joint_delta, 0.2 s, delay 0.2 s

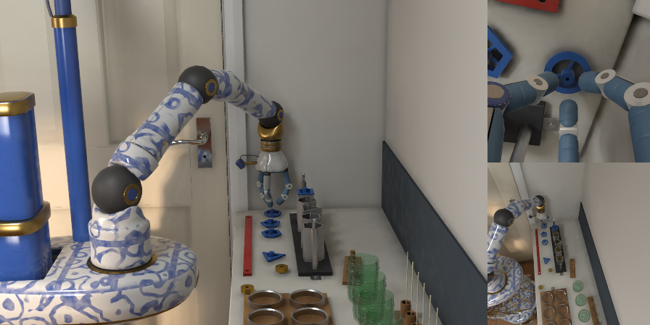R joints -49 48 3 71 -3 61 -17, 421 446 45, 0 -1 -100, 34 94 -1, 22, tips 0 -19 147, 16 9 147, -17 9 147. Torso joints 463. Base. Camera 361 -1640 720, -1 97 -26, 100 0 -3

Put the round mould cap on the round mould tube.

R500509500509499482502499t500500500i500500500m500500500 B500500500
